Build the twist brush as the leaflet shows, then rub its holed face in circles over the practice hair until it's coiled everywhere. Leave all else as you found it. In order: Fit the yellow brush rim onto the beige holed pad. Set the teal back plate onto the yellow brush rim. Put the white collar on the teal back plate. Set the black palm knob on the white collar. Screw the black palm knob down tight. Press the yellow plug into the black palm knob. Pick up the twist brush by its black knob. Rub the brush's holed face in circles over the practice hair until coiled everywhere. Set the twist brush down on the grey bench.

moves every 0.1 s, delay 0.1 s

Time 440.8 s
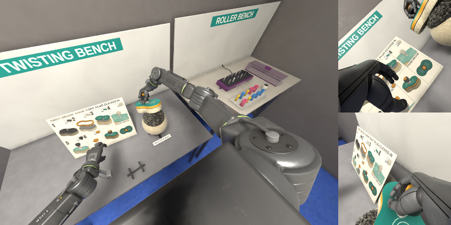C552 R464631373490581442418526551004t516538601i518554603m504555602r489559600l477565592e537583331 L418650299483590540517543411041t512488604i520434606m505433605r492466555l482467550e401602193 E469552

R531493488501497499500t496522488r501495499
R520490474501497499500
R506489466501497499500e531502499
R488493466500497498500e510498501
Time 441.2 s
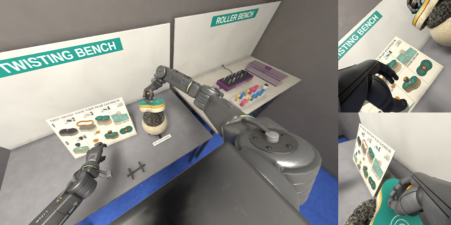C552 R471629370493582443417526548003t515538601i518554603m504555602r489561600l477565592e548584331 L418650299483590540517543411041t512488604i520434606m505433605r492466555l482467550e400602192 E469552

R474498472500496498500e489497502
R466506486e468498501
R466512502499497498500i499499500m500494499r501496500e452496499
R477515517500497498500
